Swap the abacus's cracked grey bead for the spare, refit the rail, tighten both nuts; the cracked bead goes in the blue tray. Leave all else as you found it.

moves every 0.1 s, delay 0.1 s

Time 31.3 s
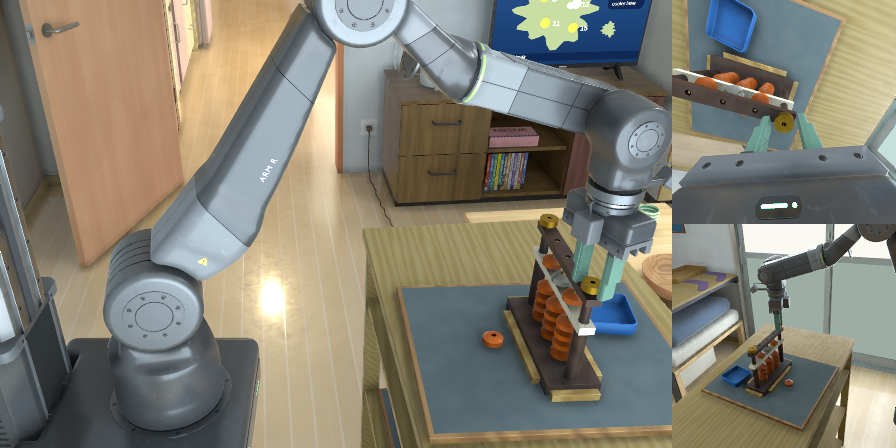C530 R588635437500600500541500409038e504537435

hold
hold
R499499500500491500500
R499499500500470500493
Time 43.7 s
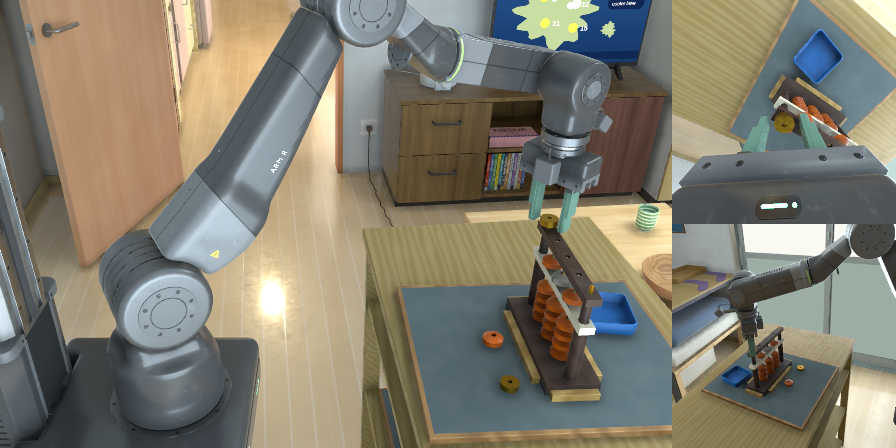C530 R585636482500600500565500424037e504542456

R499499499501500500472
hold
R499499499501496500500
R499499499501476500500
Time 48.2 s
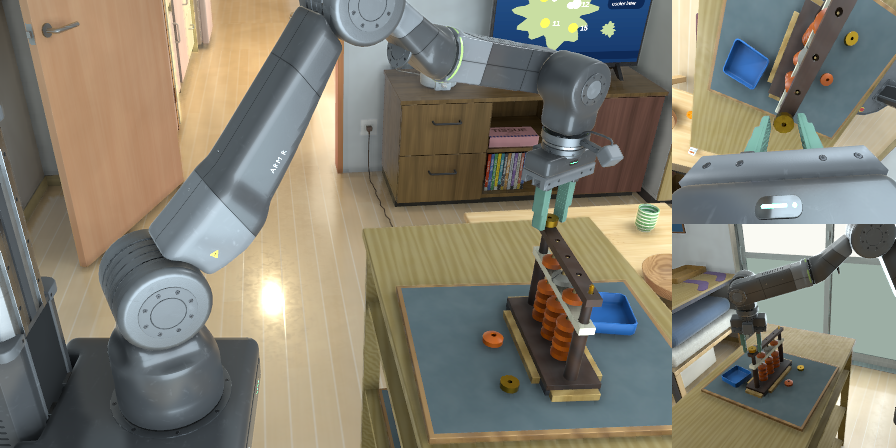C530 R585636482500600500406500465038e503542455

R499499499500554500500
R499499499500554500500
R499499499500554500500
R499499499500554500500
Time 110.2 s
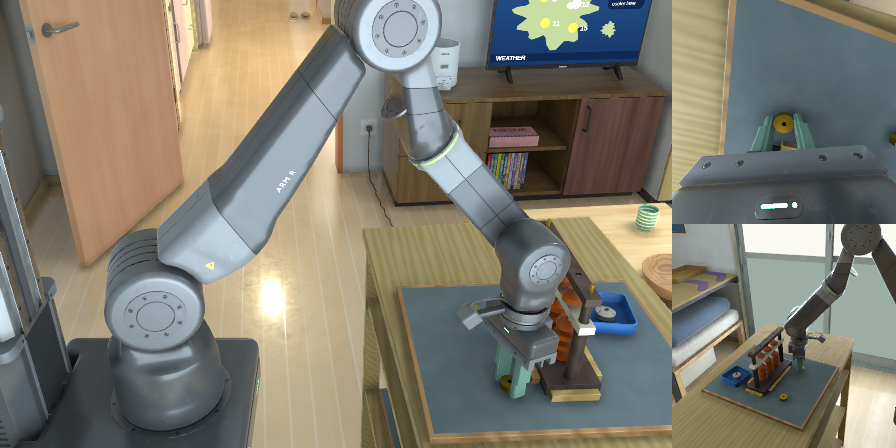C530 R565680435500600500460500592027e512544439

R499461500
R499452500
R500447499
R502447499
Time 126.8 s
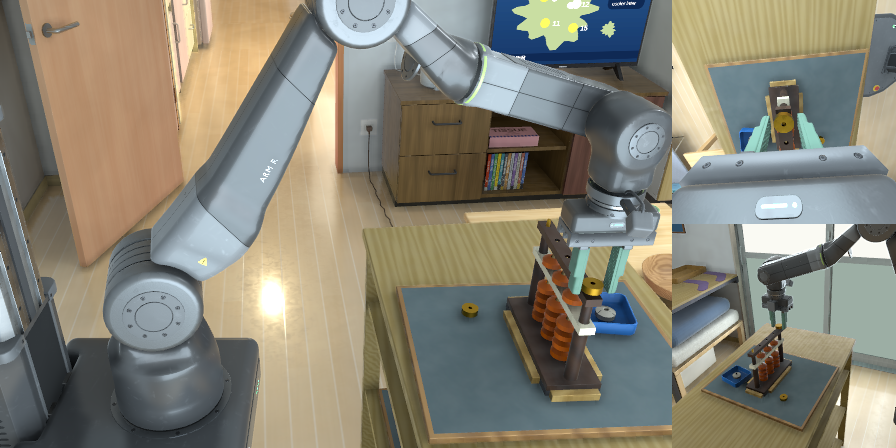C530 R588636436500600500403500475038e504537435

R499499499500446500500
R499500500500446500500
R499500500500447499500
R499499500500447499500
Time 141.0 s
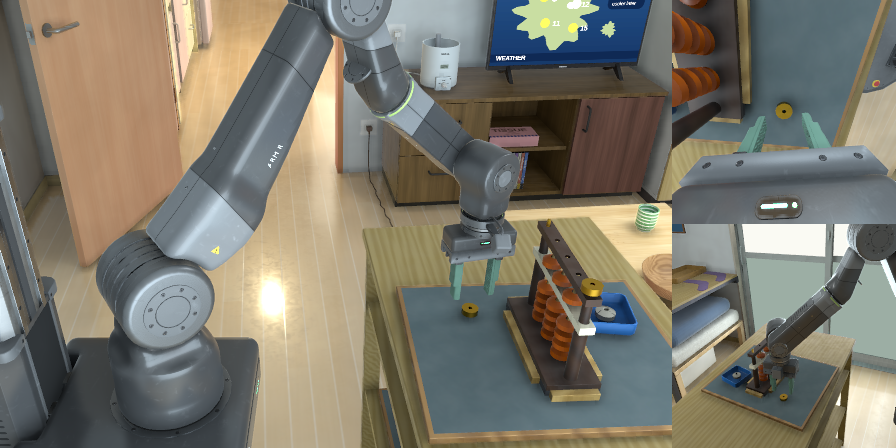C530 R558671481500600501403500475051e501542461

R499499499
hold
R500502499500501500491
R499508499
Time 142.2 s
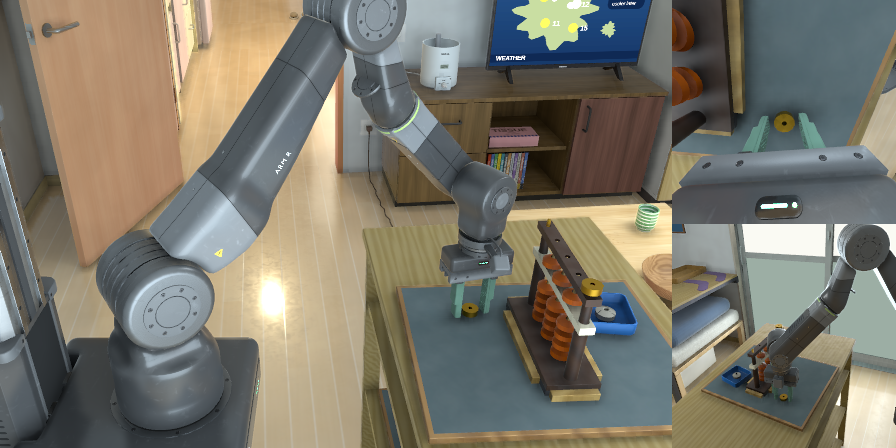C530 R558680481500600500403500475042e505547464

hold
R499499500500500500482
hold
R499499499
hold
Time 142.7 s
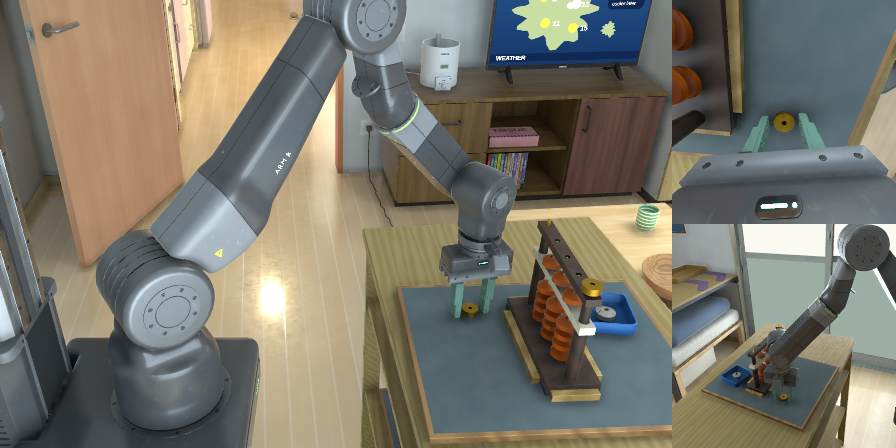C530 R558680481500600500403499475035e505547464

hold
R499499499501500499494
hold
R499499499500500500500
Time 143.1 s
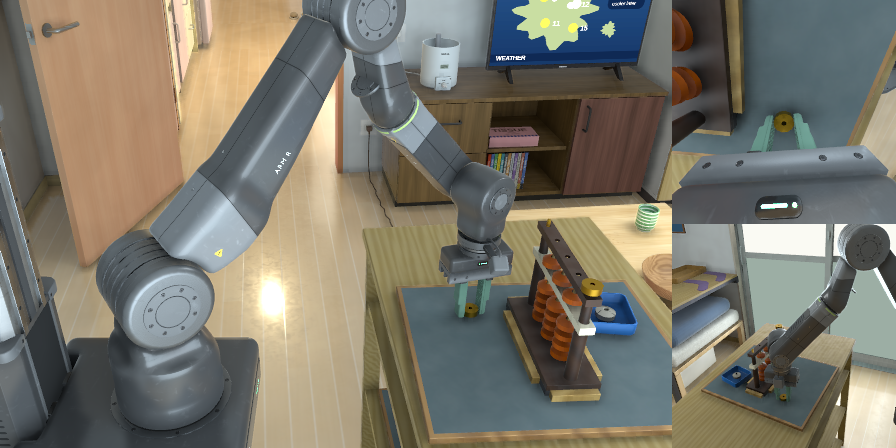C530 R558680481500600500403500475027e505547464

hold
hold
R500489500500496500500
R500477500500491500500
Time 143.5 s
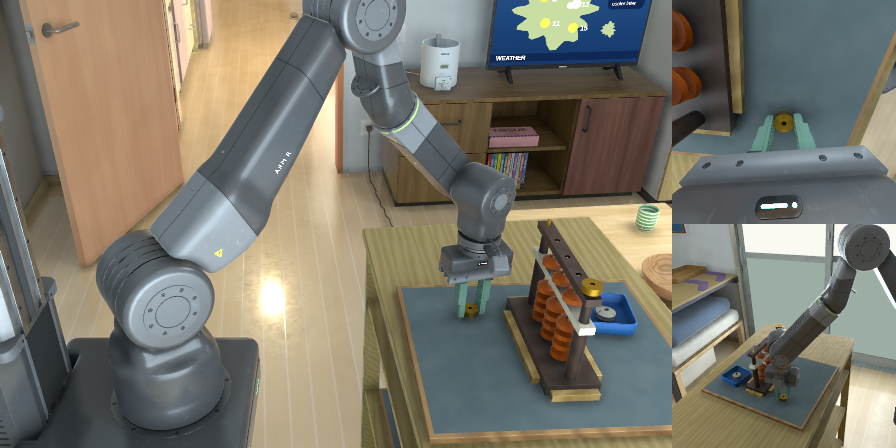C530 R558678481500600500404500472027e504546464

R499465499500482500500
R499456499500474500500
R500451499500470500500
R501451499500468500500
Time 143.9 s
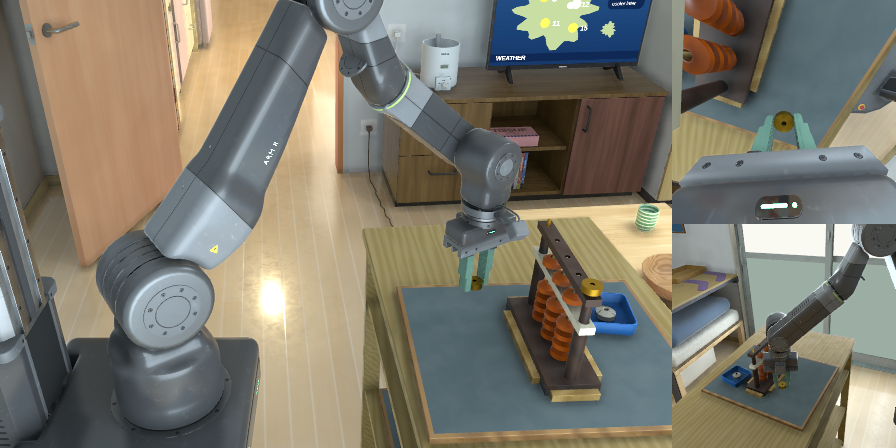C530 R558660481500600500420500440027e495537458

R503451499500466500500
R505451499500464500500
R510452500500462500500
R516456500500462500500
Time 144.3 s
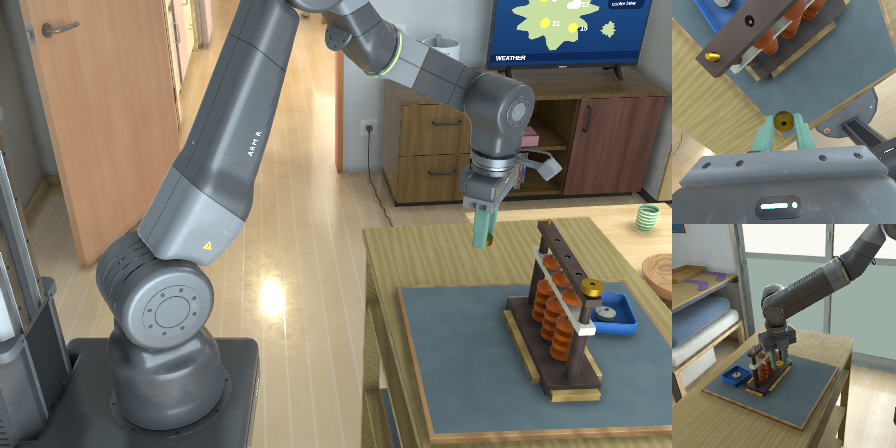C530 R561639481500600500463500407027e488531452

R526465501500465500500
R536476501500470500500
R541490502500471500500
R540500502500473500500
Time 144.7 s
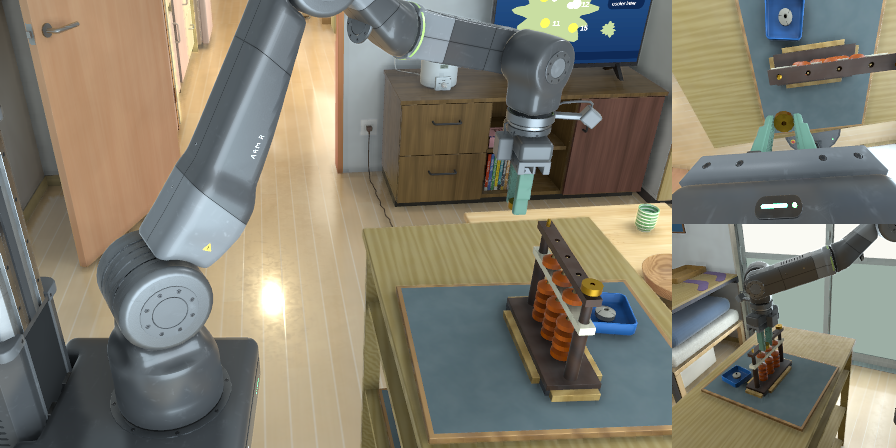C530 R576628481500600500512500401027e495535452

R530507501500483500500
R517510500
R506506499
hold
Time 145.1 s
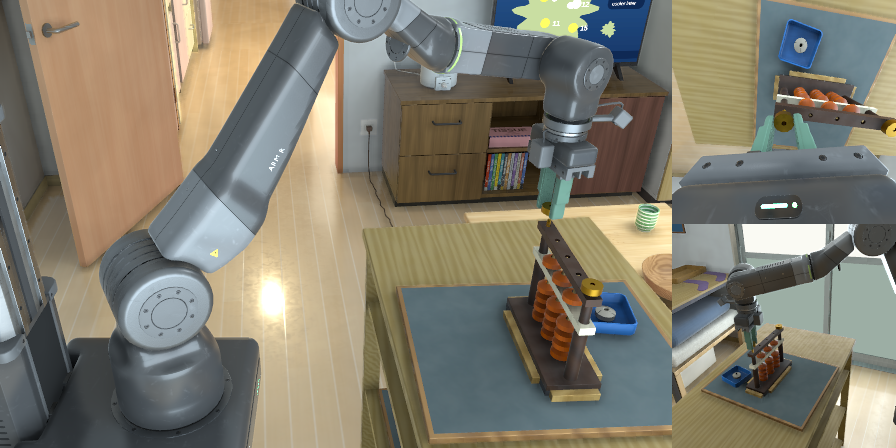C530 R585631482500600500527500404027e502541455

hold
hold
hold
R499501499
R498503499
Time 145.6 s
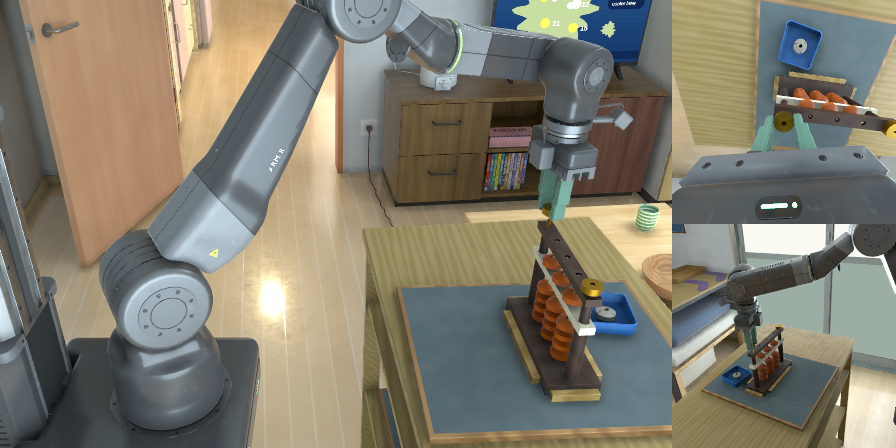C530 R585632482500600500527500404027e502541455

R498504498
R499503499
R499503499
R499504499
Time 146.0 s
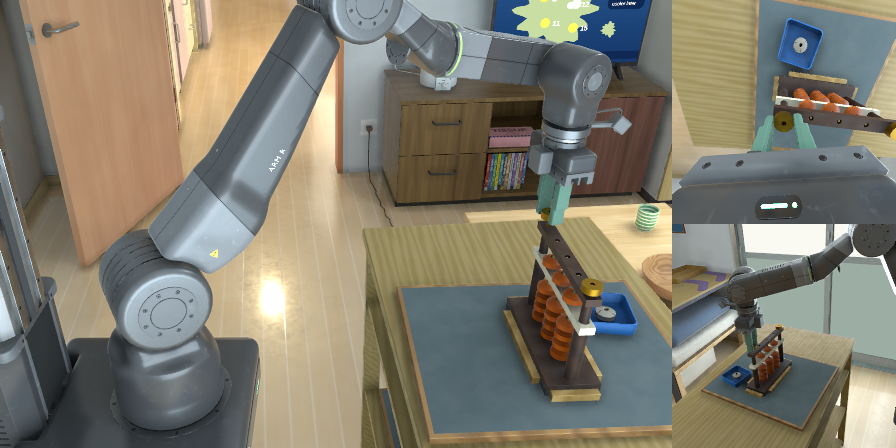C530 R585634482500600500527500404027e503541455

R499504499
R499503499
R499501499
hold
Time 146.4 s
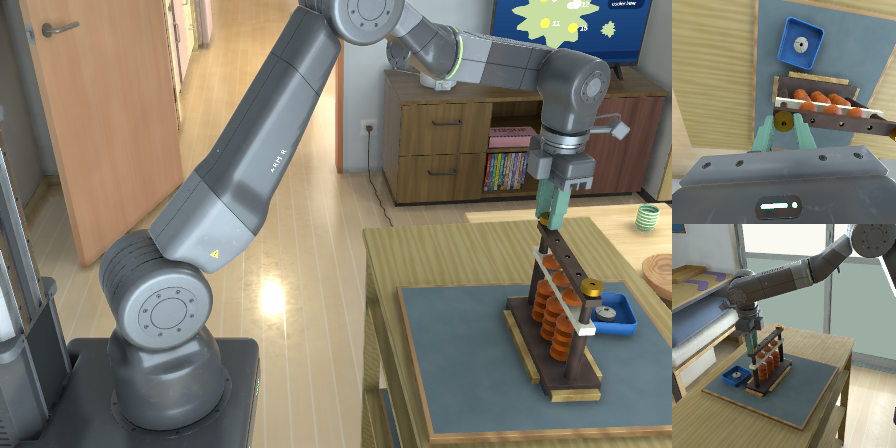C530 R585635482500600500527500404027e503542455

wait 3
R499500499
hold
hold
R499500499501523500500
R499500499501545500500
R499500499500553500500
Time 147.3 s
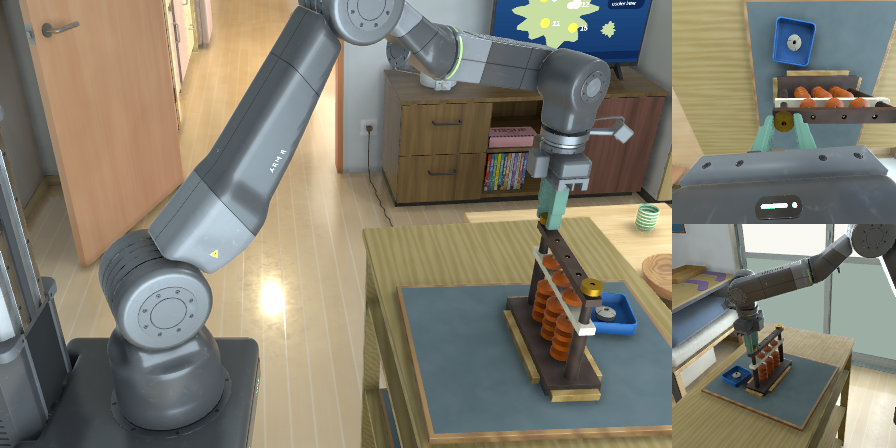C530 R585635482500600500493500400027e503542455

R499500499500554500500
R499500498500554499500
R499500498500554500500
R499500498500554500500
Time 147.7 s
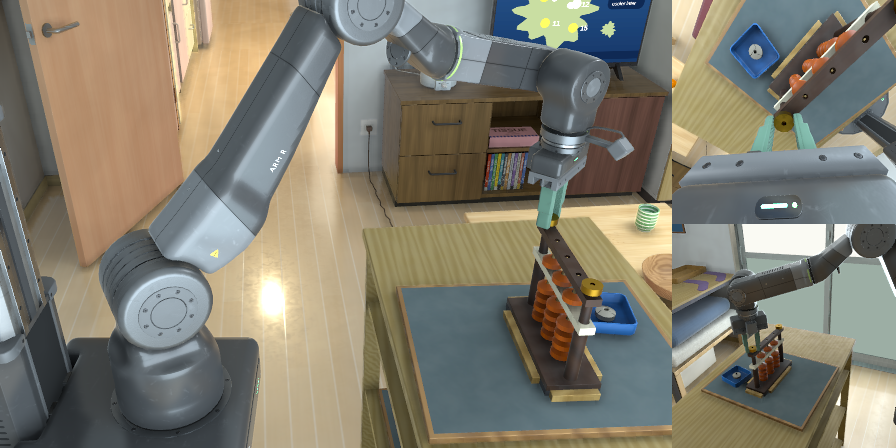C530 R585635482500600500422500437027e503542455

R499500498500554500500
R498500498500554500500
R498500498500554500500
R498500498500554500500
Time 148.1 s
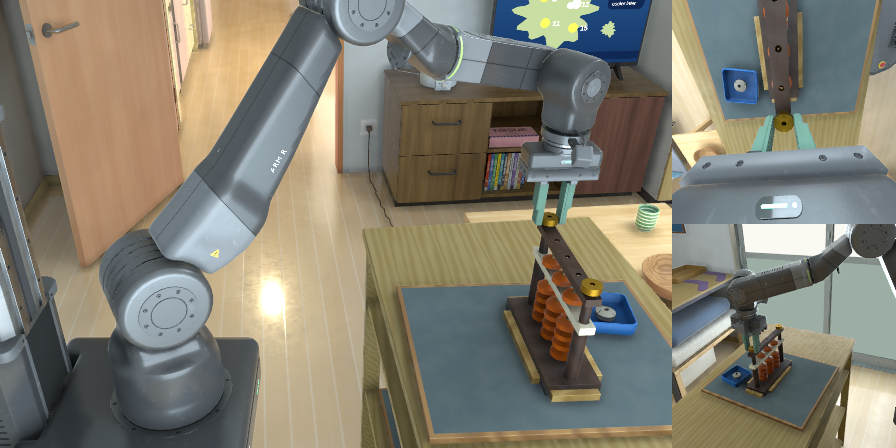C530 R585635482500600500401500514027e503542455

R498500497500554500500
R498500497500554500500
R498500497500554500500
R498500497500554500500
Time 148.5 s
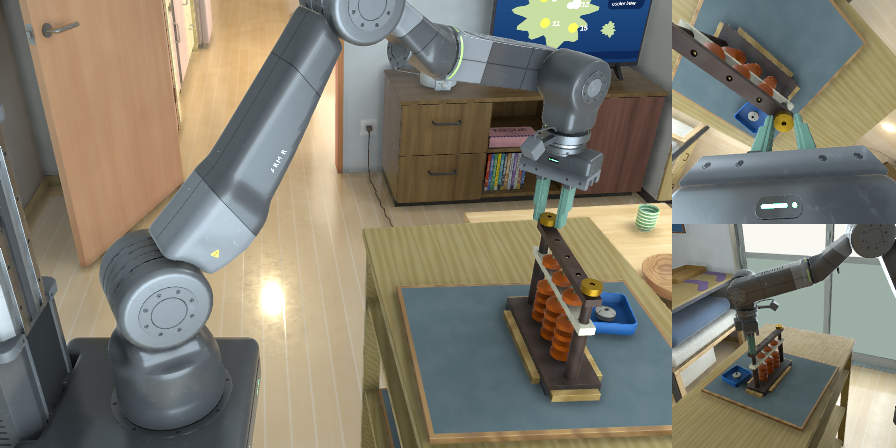C530 R586635482500600500443500582027e503542455

R498500498500554500500
R498500498500554500500
R497500498500553500500
R497500498500553500500
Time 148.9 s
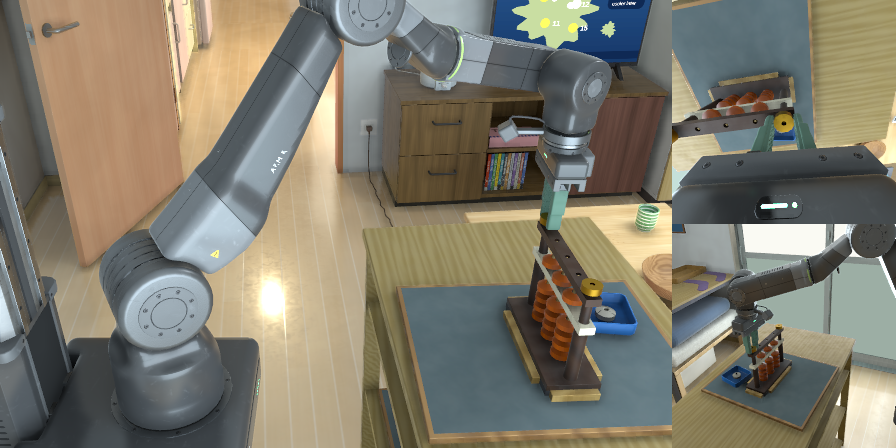C530 R586635482501600500521500598027e503542455

R497500498500554501500
R497500498500554501500
R497500498500554500500
R497500499500554500500
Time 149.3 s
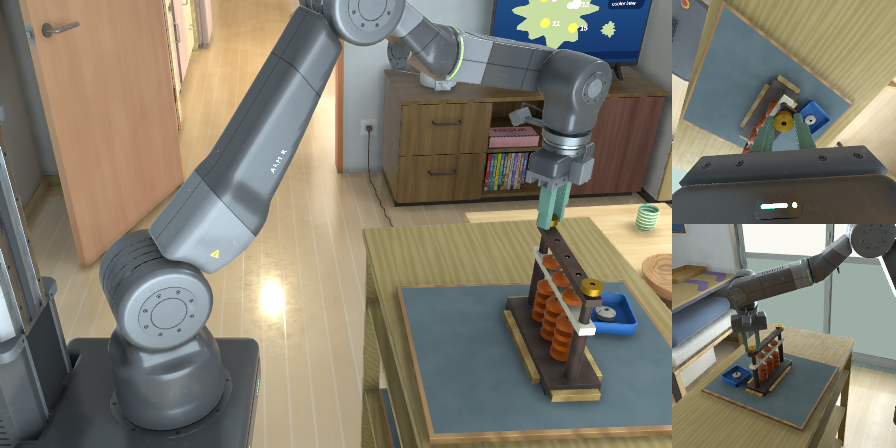C530 R586636482501600500586500551027e503542455

R497500499500554500500
R497500499501554500500
R498500499501554500500
R498500499500554500500
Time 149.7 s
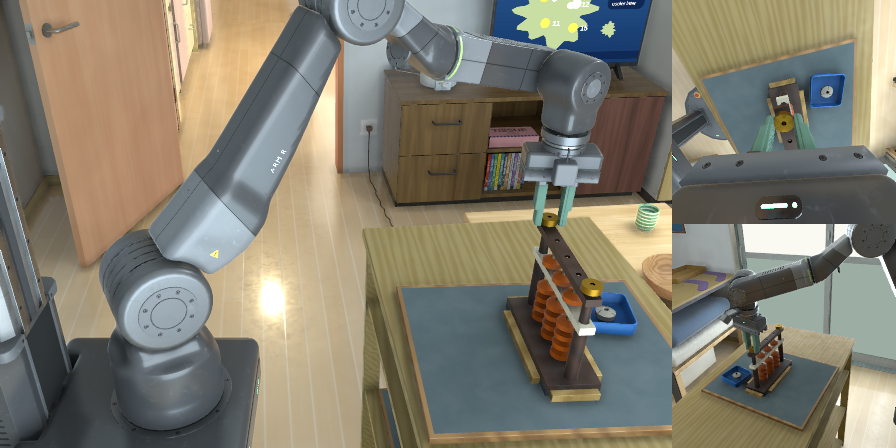C530 R585636481500600500596500471027e503542455

R498500499500550500511
R498500499501530500500
R498500499501510500500
R498500499500502500500
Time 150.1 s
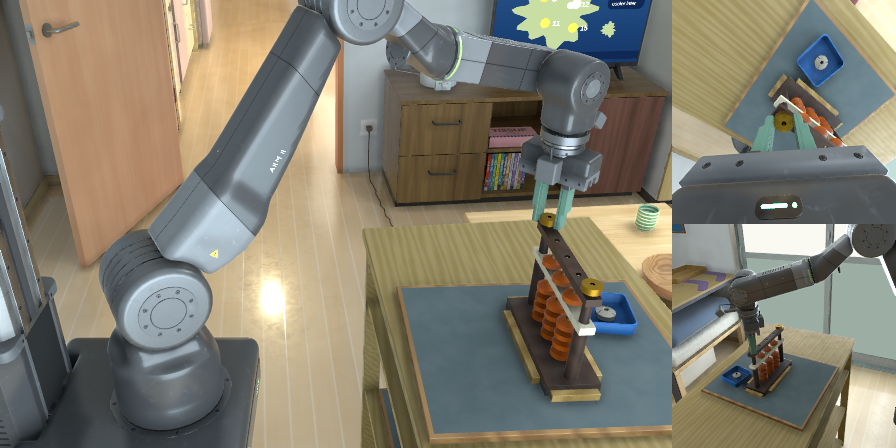C530 R585636482500600500571500430027e503542455

hold
hold
R500499499500496500500
R500499499500477500500
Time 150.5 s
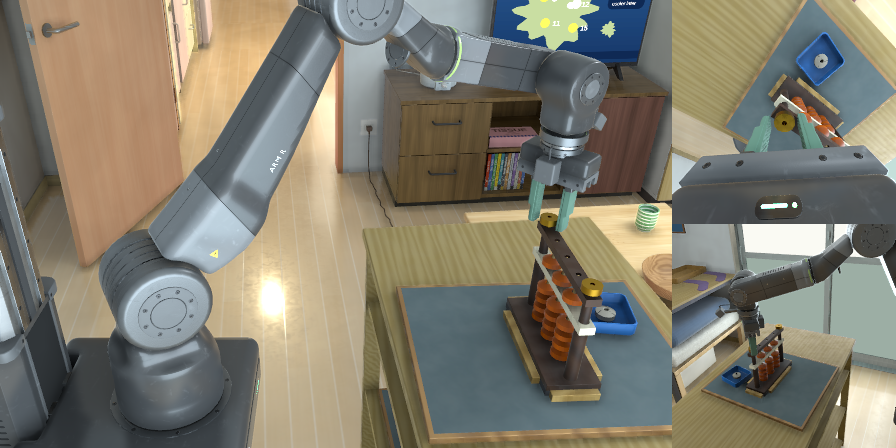C530 R585636482500600500573500431038e503542455

R499499499500456500500
R499499499500448500500
R499499499500447500500
R499499499500447500500
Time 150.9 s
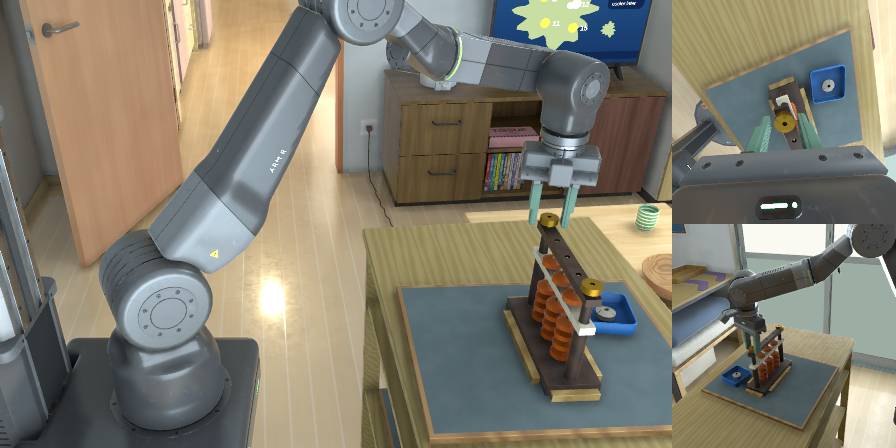C530 R585636482500600500600500498038e503542455

R499499499500447500500
R499499499501446500500
R499499499500446500500
R499499499500447500500
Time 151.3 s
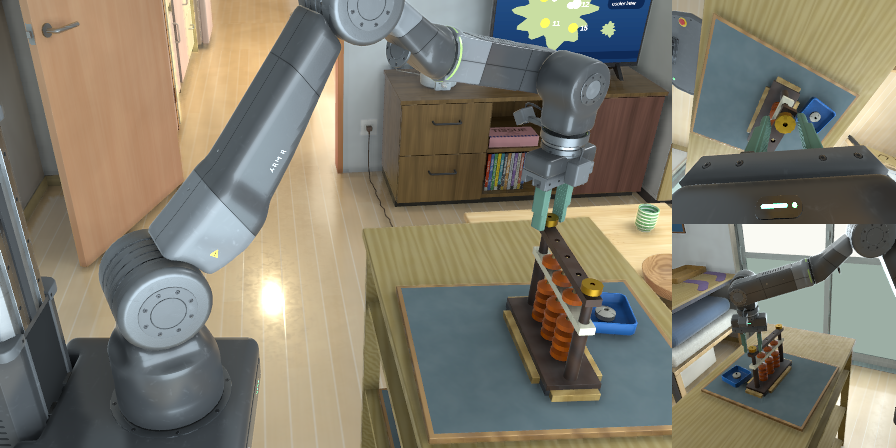C530 R585636481500600500569500572038e503542455

R499499500500447500500
R499499499500447500500
R499499499500447500500
R499499499500446500500
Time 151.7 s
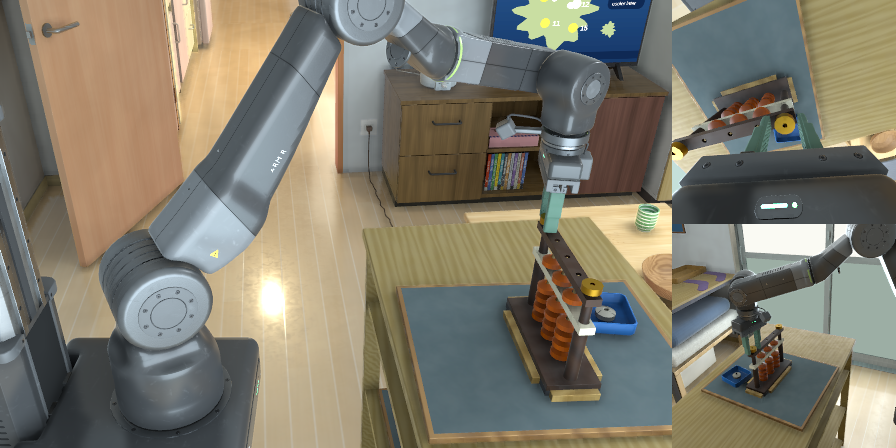C530 R585636482500600500495500600038e503542455

R499499499500446500500
R499499499500447500500
R499499499500447500500
R499499499500447500500
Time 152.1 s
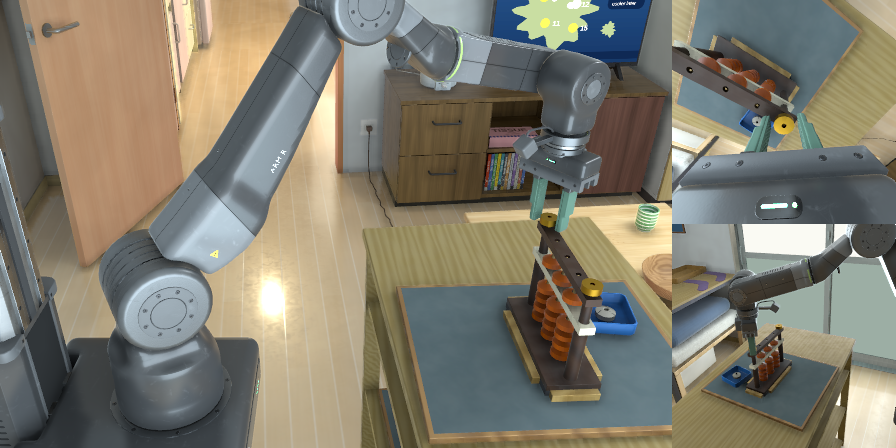C530 R585636482500600500423500564038e503542455

R499499499500447499500
R499499499500446499500
R499499499500446500500
R499499499500447500500
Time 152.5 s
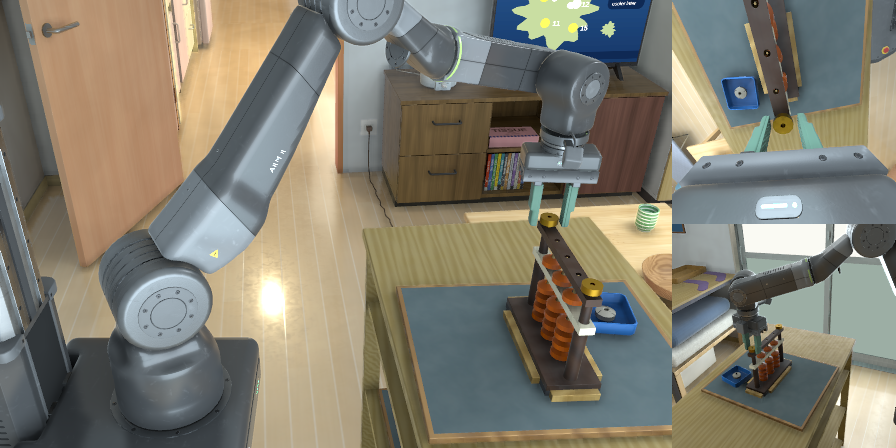C530 R585636482500600500401500487038e503542455

R499499499500447500500
R499499499500447500500
R499499499500447500500
R499499499500446500500
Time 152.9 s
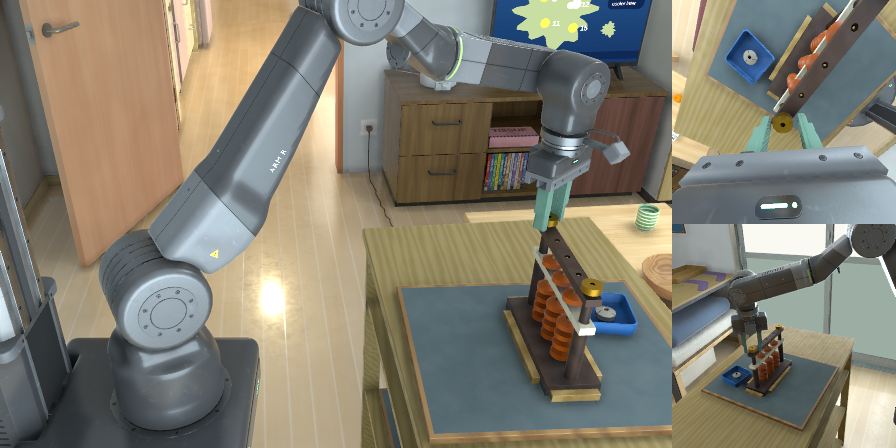C530 R585636482500600500442500419038e503542455

R499499499500446500500
R499499499500447500500
R499499499501451500500
R499499499501469500500
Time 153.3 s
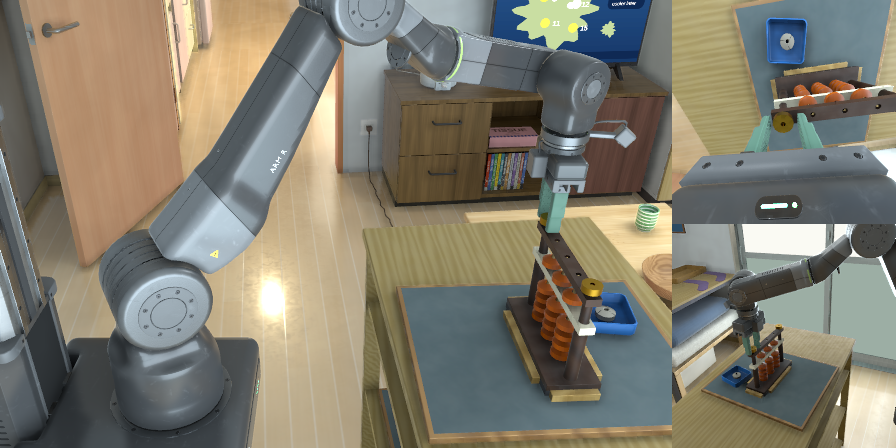C530 R585636482500600500518500402038e503542455

hold
hold
hold
R499499499500500499485
hold
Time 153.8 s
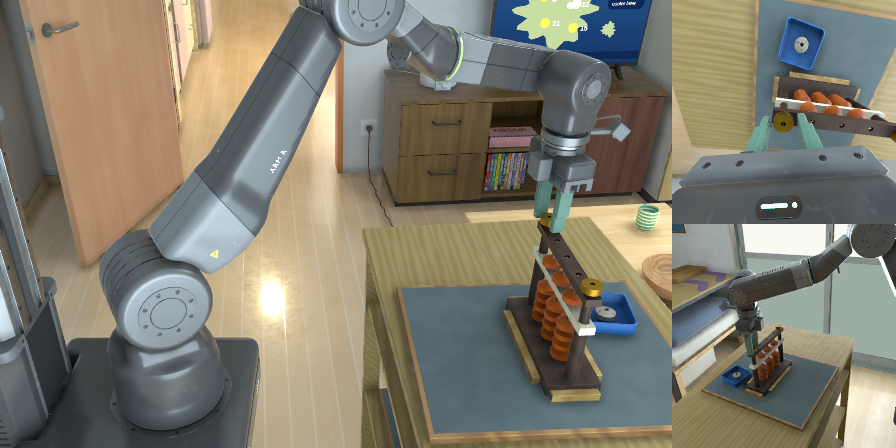C530 R585636482500600500527500404038e503542455

R499499500500500500500
hold
R499499499
hold
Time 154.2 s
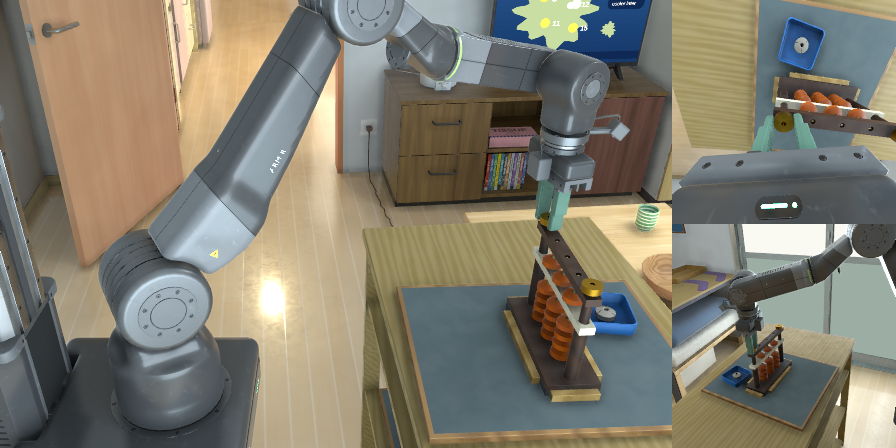C530 R585636482500600500527500404027e503542455

R499499499500512500494
R499499499500534500500
R499499499500549500500
R499499498500553500500
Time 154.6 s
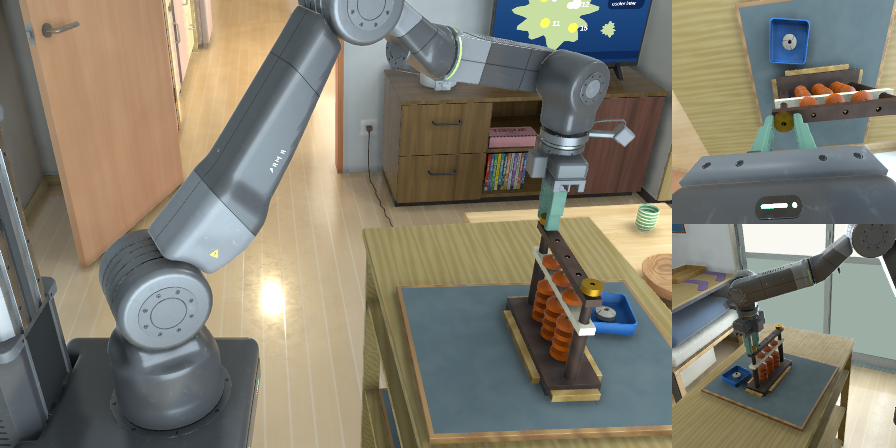C530 R585636482500600500483500401027e503542455

R499499498500553500500
R499499498500554500500
R499499498500554500500
R499499498501553500500
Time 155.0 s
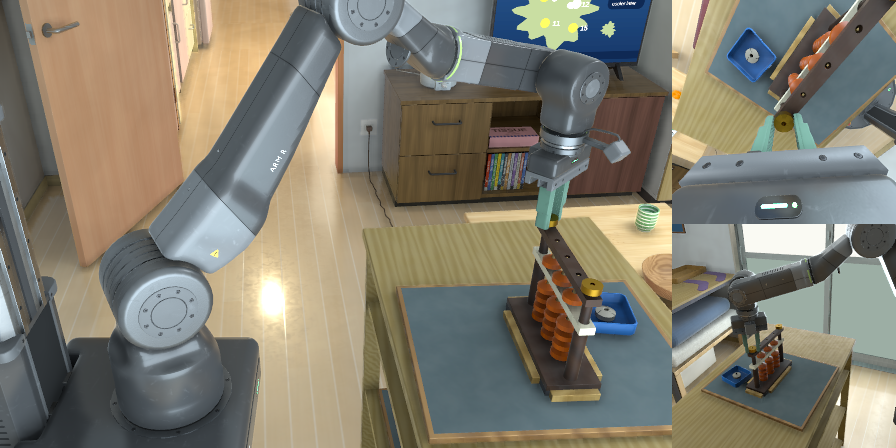C530 R585636482500600500416500446027e503542455

R498499498501553500500
R498499498500554500500
R498499497500554500500
R498499497500553500500
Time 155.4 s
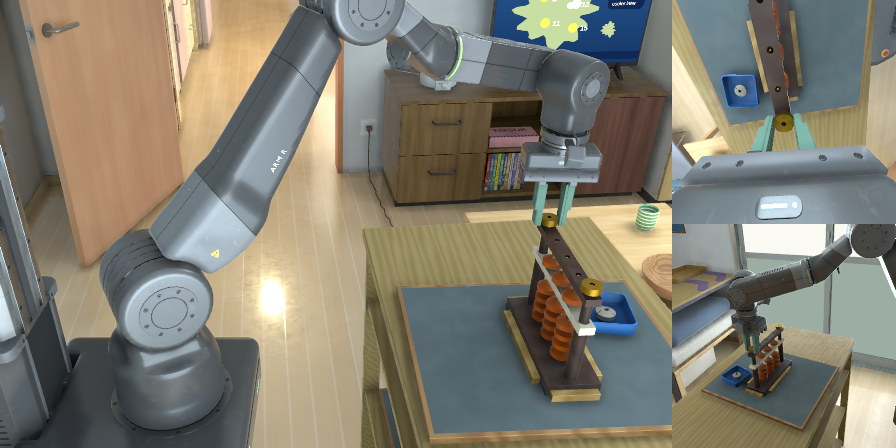C530 R585636482500600500403500525027e503542455

R498499497500553500500
R498499498500554500500
R498499498500554500500
R497499498501553500500
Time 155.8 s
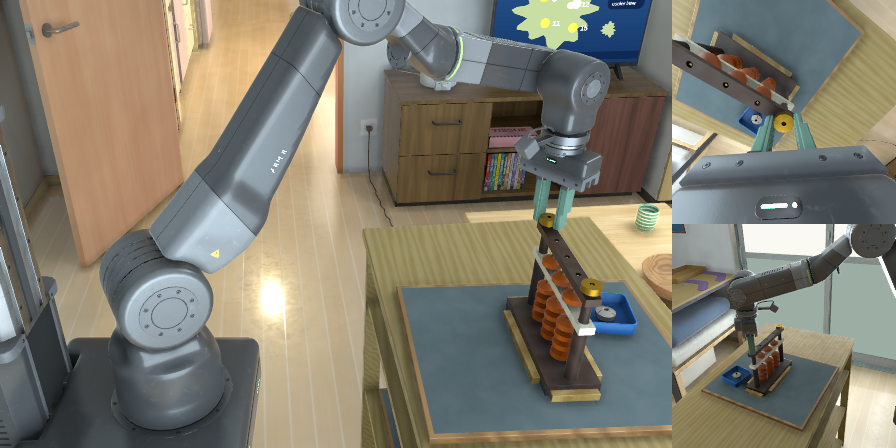C530 R586636482500600500452500588027e503542455

R497499498501553500500
R497499498500553501500
R498499499501553501500
R498499499501554500500
